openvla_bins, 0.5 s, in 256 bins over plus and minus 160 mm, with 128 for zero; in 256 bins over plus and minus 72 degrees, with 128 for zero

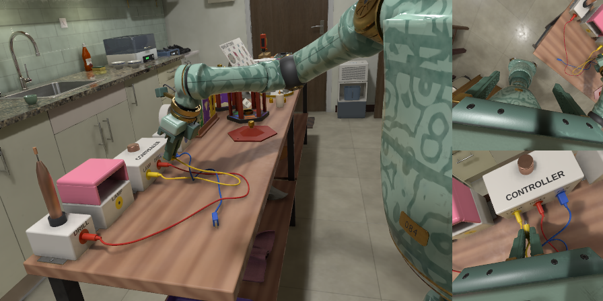R -142 8 864, -34 77 54, 43 -38 82, 10. L -23 -167 335, 9 92 37, -14 -36 92, 110. Base. Camera 406, -9 -92 -37

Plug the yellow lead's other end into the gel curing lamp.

97 157 53 126 114 122 0 128 128 128 128 128 128 255 128 128 128
